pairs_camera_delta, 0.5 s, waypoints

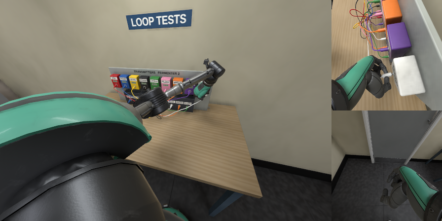R 584 382 93, 17 40 90, 80 48 -36, 11, tips 18 29 107, 18 65 108, 7 44 74, -10 40 66, -22 39 59. L 239 -93 711, 50 38 78, 85 -36 -38, 1, tips 16 -35 106, 19 -56 109, 7 -45 62, -10 -43 56, -22 -42 51. Base. Head 52 37. Camera 560, -6 -77 -63

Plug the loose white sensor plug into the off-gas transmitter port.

R: position x=+0 y=+0 z=+0 grip=+1 thumb thumb_x=+0 thumb_y=+0 thumb_z=+0 index index_x=+0 index_y=+0 index_z=+0 middle middle_x=+0 middle_y=+0 middle_z=+0 ring ring_x=+0 ring_y=+0 ring_z=+0 little little_x=+0 little_y=+0 little_z=+0 | L: position x=+1 y=-2 z=+2 rotation rx=+0.1 ry=+0.0 rz=-0.1 grip=-1 thumb thumb_x=+4 thumb_y=-17 thumb_z=-9 index index_x=+3 index_y=+17 index_z=-11 middle middle_x=+0 middle_y=+1 middle_z=+0 ring ring_x=+0 ring_y=+0 ring_z=+0 little little_x=+0 little_y=+0 little_z=+0 | base forward=+0 left=+0 turn_left=+0.0 | head pan=-0.1 tilt=+0.0
